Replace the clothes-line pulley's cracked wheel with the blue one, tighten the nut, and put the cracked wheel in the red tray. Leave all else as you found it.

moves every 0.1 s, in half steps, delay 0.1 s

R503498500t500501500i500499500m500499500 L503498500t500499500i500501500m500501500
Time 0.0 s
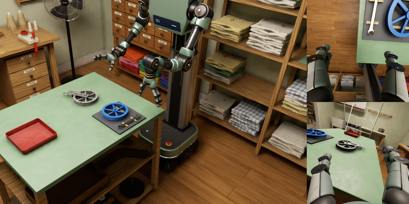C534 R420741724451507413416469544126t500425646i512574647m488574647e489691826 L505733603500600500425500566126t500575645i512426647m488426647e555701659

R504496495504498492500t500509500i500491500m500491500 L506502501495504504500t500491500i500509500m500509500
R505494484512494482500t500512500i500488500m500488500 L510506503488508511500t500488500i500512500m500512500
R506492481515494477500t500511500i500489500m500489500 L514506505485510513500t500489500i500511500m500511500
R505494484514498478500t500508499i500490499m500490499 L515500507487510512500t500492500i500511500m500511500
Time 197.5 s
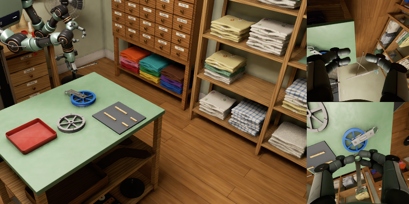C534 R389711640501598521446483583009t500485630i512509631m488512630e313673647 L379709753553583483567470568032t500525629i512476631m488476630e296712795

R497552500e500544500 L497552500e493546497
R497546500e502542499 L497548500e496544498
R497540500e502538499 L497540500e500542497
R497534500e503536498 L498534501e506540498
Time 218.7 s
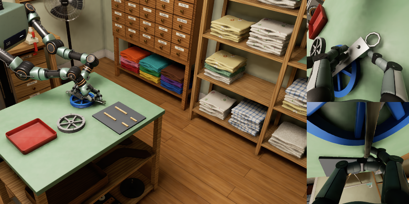C534 R421764634552585495535484592000t500528605i512535648m488533646e313719651 L381762667454567441478555580051t500533646i512468646m488462648e336715735

R467504462511544515500 Lm500522496
R467504467511538515500 Lm500524496
R466504470511536512500 Lt500498500m500525495
R467504475510534510500i500487496 Lm500527494
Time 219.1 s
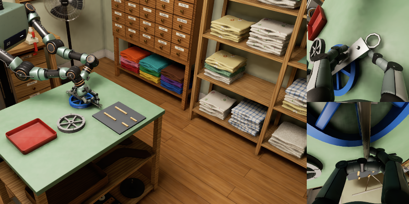C534 R416764628542590488563481575000t500528605i512532647m488534646e313719649 L380762666453567443479555581052t500534645i512468646m488461648e337715735

R473504483507524510500i500488496m500498500 Lm500528493
R480504490505512506500i500489497m500497501 Lt500497500m500529492
Rm500494501 Lm500530492
Rm500491501 Lt500496500m500531491
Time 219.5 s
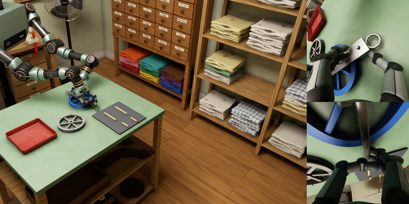C534 R412764625537592487574479564000t500528605i512534647m488535647e313719648 L380762666452567443480555581053t500535645i512468646m488461648e337714734

Lt500495500m500532491
R488506494501502504500 Lm500533490
R481506491505510506500 Lm500534489
R472506488509520509500 Lt500494500m500535488
R465506486510526510500 Lm500536488
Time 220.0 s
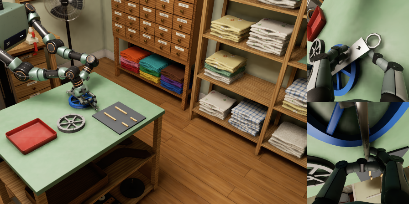C534 R411764625536592487576479561000t500528605i512534647m488535648e313719648 L380762666452567444481555582053t500535645i512468646m488462648e337714734

R461508487511530512500 Lt500493500m500537487
R460508489512530513500 Lt500492500m500538487
R461508494512528513500
R465508496509522513500i500498499m500497497 Lt500491499m500539486
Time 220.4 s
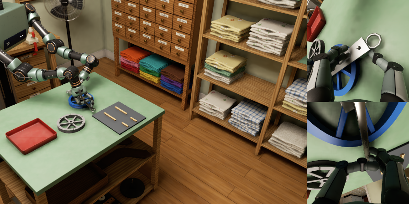C534 R406764622529595487588479542000t500528605i512534647m488535649e312719646 L380762666452568444481554582053t500535646i512468646m488462647e337714734

R472510498507514510500i500496499m500498497
R479510498503508508500i500492499m500497497 Lt500490499m500540486
Ri500483498m500488497
Rm500487498 Lt500489499m500541485
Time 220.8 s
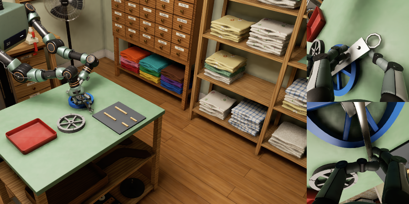C534 R402764622524596489593480530000t500528605i512541647m488542646e311720645 L380762666452568444482554582053t500535646i512468646m488462647e337713734

Rt500500499 Lm500542485
R484510499503504508500 Lt500488499m500543485
R473510497507514510500
R463510497511522512500 Lt500487499m500544484
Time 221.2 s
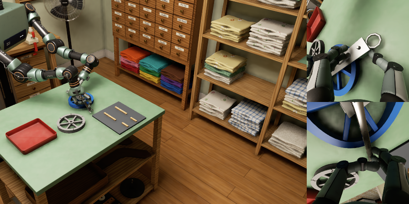C534 R402764622523597489594481527000t500528604i512540647m488540645e312720645 L380762666452568444482554582053t500535646i512468646m488462648e337713734

R457510499514528512500
R457510502515530514500 Lt500486499
R458512500514526512500
R467514502510518510500t500499497m500494500 Lt500485498
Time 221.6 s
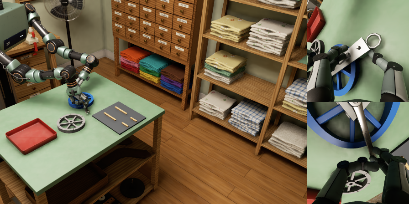C534 R396763622517598495598483506000t500528604i512543647m488533645e310721643 L380762666452568445482554582053t500535646i512468646m488462648e337713734

R477516499m500497499 Lm500545484
R484516499501502509500t500499497 Lt500485498
Lt500484498
hold
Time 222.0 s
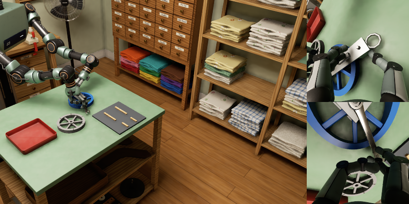C534 R394763622516599497599484500000t500527600i512549647m488529644e309721642 L380762666452568445482554582053t500535646i512468646m488462648e337713734

Rt500500501 Lt500484497
R500500500500500500500 L500500500500500500500t500483497
Rt500501502
Rt500501502
Rt500501502 Lt500481496
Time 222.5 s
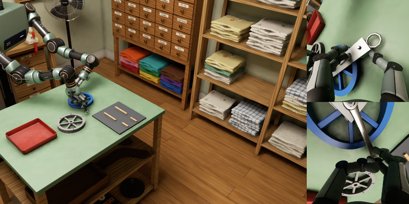C534 R395763622517598497598483499000t500527602i512541647m488529644e309721642 L380761666450568446486555582052t500536646i512468646m488466648e338712733

Rt500500502 L500504503t500480496
R491504501t500500502 Lt500479495
R495500504
R502496506 Lt500478495
R507488510
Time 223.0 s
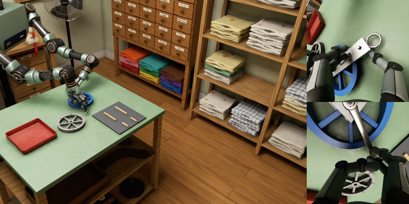C534 R396762622517598497599483499000t500528605i512540647m488529644e310721642 L380761666451568446486555582052t500536646i512468646m488466648e338712733

R512478513500496503500 L501502504t500477494
R517474513500486500500 L501502509t500476494
R519476513499474498500i500491498 L505500516t500476494
R522480514500468497500 L505506524m500531486
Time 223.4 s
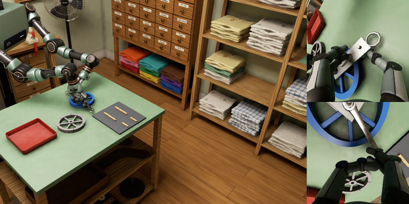C534 R398759623516599498599484502000t500528605i512526645m488529644e313718643 L380761666451568445485555582039t500528644i512468646m488474646e338713734

R523486515500466497500 L506508528t500489497m500528487
R523492515499466496500 L509508533t500493498m500527488
R522500516498466497500 L510508537t500497499m500525489
R521502515499466498500 L510508537t500501500m500523490
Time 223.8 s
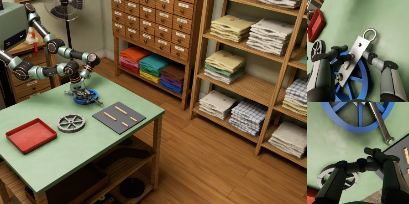C534 R403756626519598502595482525000t500528605i512522644m488529644e316714643 L382761670452567444483556582030t500520643i512468646m488477645e338714736

R521502515500464497500 L510508535t500503501m500522491
R519502513499464496500 L508508529t500504501m500520492
R519504513499466496500 L508508524t500506501m500518493
R519502513499470496500 L503510518t500507501m500516494
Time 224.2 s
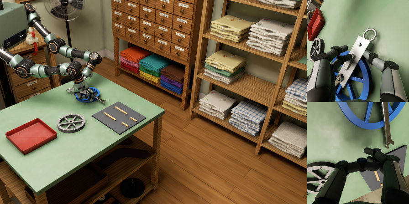C534 R408757629520598506585480548000t500528605i512522644m488529644e319710642 L384760675452567444483556581032t500523643i512468646m488478644e339715739

R515502511500476497500 Lt500507501m500514495
Lt500506501m500512496
Lt500504501m500511497
Lm500509498
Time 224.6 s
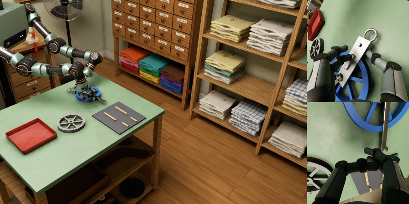C534 R411757631520598509576479562000t500528605i512522644m488529644e321706642 L384761676452567444483556581040t500530645i512468646m488478644e339715740

Lm500508498
Lm500507499
Lm500506499
R500498503 Lm500505500
R498498504 Lm500504500
Lm500503500
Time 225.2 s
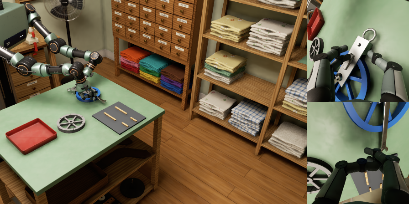C534 R411757631520598509576479562000t500528605i512522644m488529644e321706642 L384761677452567444483555581044t500532645i512468646m488475645e339715740

Lm500502500
Lm500501501
Lt500501500i500499500m500500501
R508500511495492496500 L499494498502504499500t500510500i500490500m500489502
R522502524489482488500 L500478493498510497500t500513500i500487500m500482501
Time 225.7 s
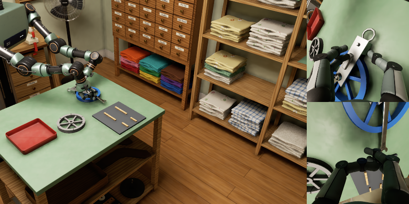C534 R411757631520598509576479562000t500528605i512522644m488529644e321707642 L384761677452567444483555582045t500533645i512468646m488473646e339715740

R531504537484474482500 L499464491496512495500m500481501
R535504541484470477500 L496462498t500506500m500489500
R536504546482468476500 L496470501501494502500m500497499
R537504545481468477500 L497486500504484509500
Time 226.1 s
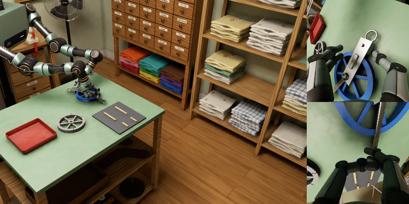C534 R417759637530595504562477575000t500528605i512522644m488529644e321709648 L385756676450568446489557582072t500545645i512456646m488455647e340713739

R534506540483472480500 L498496497507478513500
R530506535486474481500 L498498497508472514500
R518502522491484487500 L498496497507472513500
R507498510 L498494497507472513500
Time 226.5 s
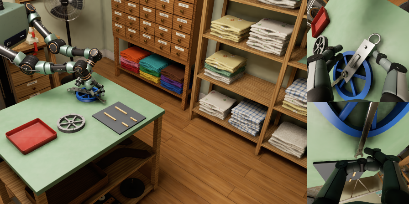C534 R425760645543590501541479589000t500528605i512522644m488529644e320710654 L385754675453566442473552581073t500546645i512456646m488455646e338716739

L498496497507474513500
L498498497507476513500
L498498497504484509500
hold
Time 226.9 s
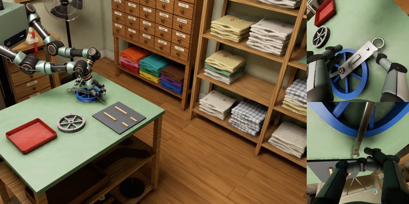C534 R427760647545589501538480590000t500528605i512522644m488529644e320710654 L385754674459565437453545576073t500546645i512456646m488455646e335720740

hold
hold
hold
hold
hold
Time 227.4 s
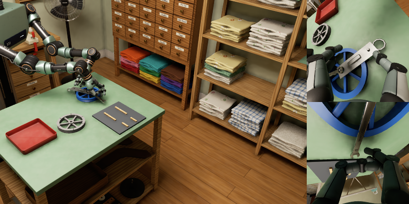C534 R427760647545589501538480590000t500528605i512522644m488529644e320710654 L385754674459565436450543575073t500546645i512456646m488455646e334720740

R496498501
R494496499
hold
hold
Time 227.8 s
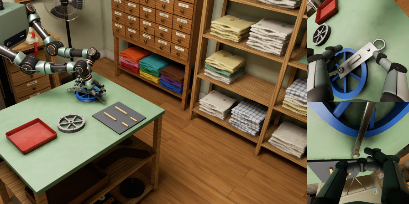C534 R426760646545589501539480590000t500528605i512522644m488529644e320710655 L385754674459565436450543575073t500546645i512456646m488455646e334720740

hold
Ri500511502m500504503
hold
hold
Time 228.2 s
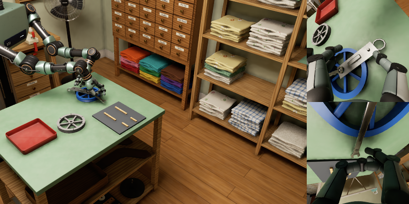C534 R426760646545589501539480590000t500528605i512527646m488531645e320710654 L385754674459565436450543575073t500546645i512456646m488455646e334720740

hold
Ri500501500
hold
hold
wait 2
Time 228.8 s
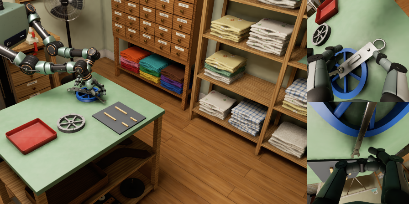C534 R426760646545589501539480590000t500528605i512533646m488533647e320710654 L385754674459565436450543575073t500546645i512456646m488455646e334720740

R497510500500502500500 L498512504502494499500
R493520497501504502500 L497526507503490500500
R493526497501504502500 L497532507
R496524498 L499530506501496502500
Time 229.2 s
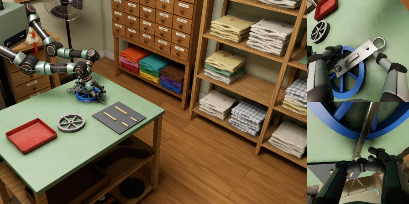C534 R426763646545589500540480589000t500528605i512533646m488533647e320710654 L385757675462566435447542574073t500546645i512456646m488455646e333722741

R497522500 L500524503
R497514500 L498522501
R496508501 L497520500
L497520502
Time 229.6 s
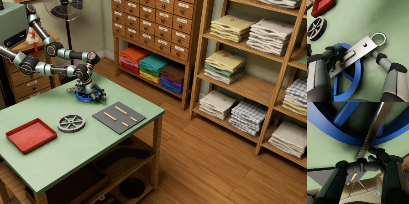C534 R426767646545589500541480589000t500528605i512533646m488533647e320710654 L385762675462565434446542573074t500546645i512456646m488453646e333723742

R498500501 L498514504m500504501
Lm500506501
Lm500507501
Lm500508500
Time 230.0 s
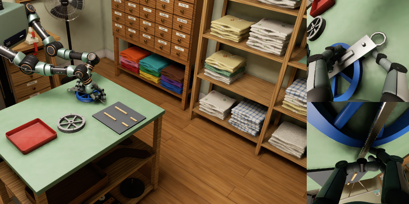C534 R425767646545589500541480589000t500528605i512533646m488533647e320710654 L385763675462566435446542573074t500545645i512456646m488450646e333722742

Lt500502500m500509500
Lm500510500
R500498500 Lm500510500
R503498500 Lt500502501m500511500
Lm500511500
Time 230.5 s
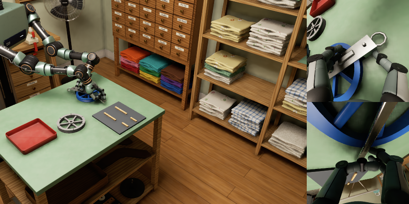C534 R426767646545589500541480589000t500528605i512533646m488533647e320710654 L385763674462566435446542573075t500545645i512456646m488452646e333722742

Lt500502501m500512500
L499512506
Lm500512500
R495498496502506503500 L501512504504498502500m500513500
R489498491506516508500 L501514504506498505500
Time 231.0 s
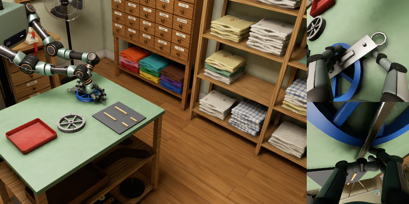C534 R426767646545589500541480589000t500528605i512533646m488533647e321709653 L385763674462566435447542573074t500546646i512456646m488453646e333722742

R483498483509524513500 L500516503510498507500t500502500
R478500479512530516500 L500518503513498511500m500513500
R476498478515534517500 L500520503514498512500m500514500
R474500477515534517500 Lt500499500
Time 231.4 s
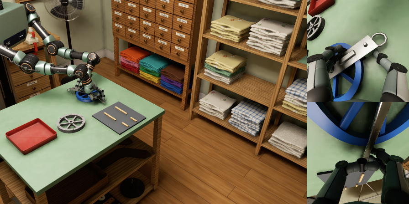C534 R423767643538593499555478580000t500528605i512533646m488534647e322707652 L385763674460566437446538575076t500548646i512456646m488454646e335719741

R475502479513530515500m500492498 Lm500514501
R478504479512524513500i500498500m500484497 Lt500498500
R480504482511520512500i500494500m500481498 Lt500498500m500515501
R478504484510518510500i500492500 L499522506t500498500
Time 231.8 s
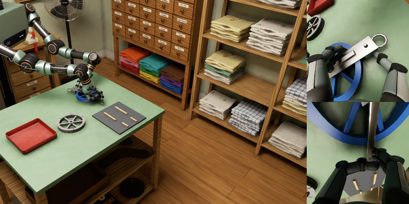C534 R418766640529596502573477564000t500528605i512536647m488542647e323705649 L385763674458566438446537576076t500548646i512456646m488452646e337718740

R477504485510518507500t500500499i500490499 Lt500498500m500517500
R475506483510518507500t500499496i500490498 L499522506510492507500m500518500
R483502487506514505500 Lm500519499
Ri500505500 Lt500497500m500520499
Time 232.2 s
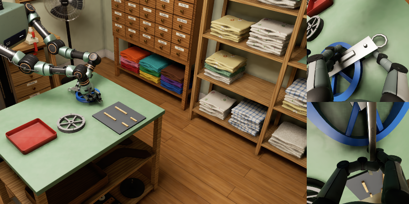C534 R415767639524597505582477553000t500527604i512529646m488536647e322706647 L385763674458567439448537577076t500547645i512456646m488451647e337718740

R493502493501502502500i500509500 Lm500521499
Ri500512500
R494502492i500506500 Lm500522498
R490502490500506500500i500499500 Lt500496501m500523498
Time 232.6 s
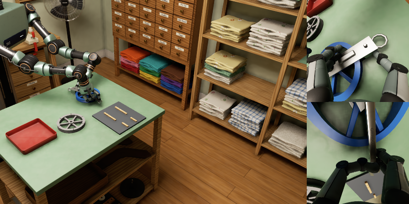C534 R414767638522597506583478551000t500527601i512536646m488536647e322706647 L385763674458567439448537577076t500547645i512456646m488451647e337717740

R483502487500514500500t500500501i500495500
R478502486500520500500 Lm500524498
R475502486500522500500t500501502i500497500 Lt500495501m500525498
R475502489500522500500t500501502
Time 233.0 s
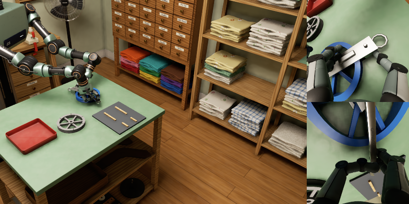C534 R412767637523597504587478544000t500527602i512535646m488536647e320709647 L385763674457567439448537577077t500547645i512456646m488451647e337717740

R473502490500524500500t500501502 Lm500526497
R473502490500524500500t500501502
R473502490500522500500i500499500 Lt500494500m500527496
R473502493500522500500t500500501 Lm500528496
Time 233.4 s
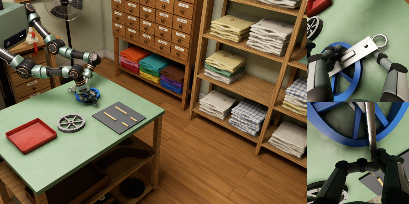C534 R408767636523597501593478530000t500528604i512534646m488538647e316715649 L385763674457567440449537578077t500547646i512456646m488452647e337717740

R471502494502524499500
R476502495500520500500 Lt500493500m500529496
R484502495i500499501 Lt500493501
Ri500498501 Lt500492501m500530496
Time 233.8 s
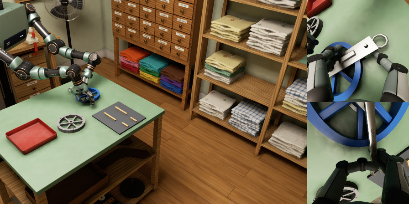C534 R404767636523597498596478517000t500528605i512533646m488538647e313719651 L385763674457567440449537578077t500548645i512456646m488452647e337717740

hold
Ri500497500 Lm500531495
R486502495502506499500 Lt500491500
R478502496500516497500t500500499i500497499
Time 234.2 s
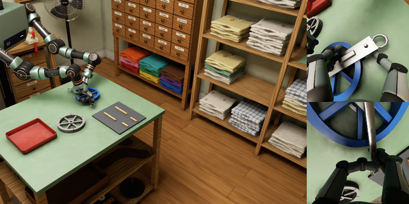C534 R404767636523597497596478516000t500528605i512533647m488538647e313719651 L385763674457567440450537578077t500548646i512456646m488452647e338717740

R470504497499524498500i500497498 Lm500532494
R469502498500526500500 Lt500490500
R468502501500526500500i500499498 Lm500533494
R468502501500526500500
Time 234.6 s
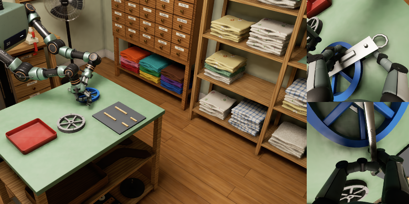C534 R400767636522597494597478501000t500528604i512532646m488538647e310722653 L385763673456567440450537578077t500548645i512456646m488452646e338717740

R472502503500520500500 Lt500489501m500534494
hold
R487502499 Lt500488500m500534493
Lm500535493
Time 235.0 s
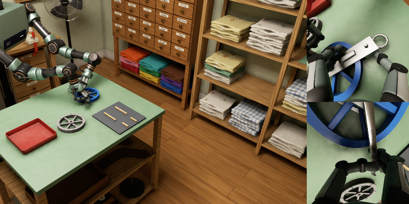C534 R397767636521597492597478491000t500528604i512532645m488540647e308724655 L385763673456567441451537579077t500548645i512456646m488453647e338717739

Lt500487500
R496502498500496500500
R508502494499482498500 Lt500486500m500536493
R521500495499470498500
R529500496500464497500t500500501i500501503 L500520510m500537492
